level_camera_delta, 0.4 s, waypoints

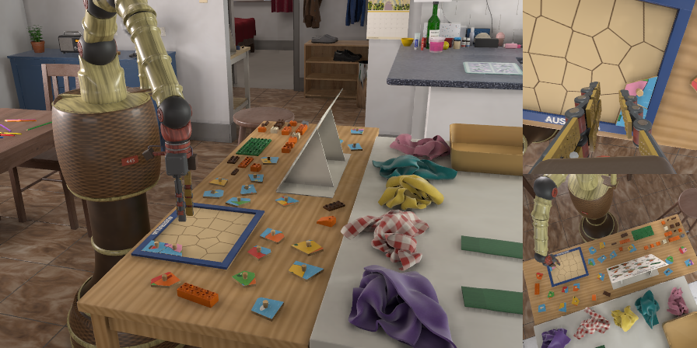R -230 627 1269, -1 100 -1, -7 -1 -100, 25. Base. Camera 725, -1 38 92, 100 3 0

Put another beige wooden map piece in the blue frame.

R560500639501502500500 B500500500
